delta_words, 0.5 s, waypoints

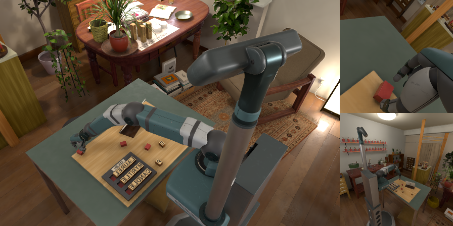R -470 1200 871, -2 100 -3, -89 0 46, 25, tips 15 19 124, 15 75 125, 6 43 74. Base. Camera 1247, 2 72 70, 100 -3 0

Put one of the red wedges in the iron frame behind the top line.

R left 2 down 14 near 2 tipaway 0 close 10t500507500i500493500m500500498 B500500500
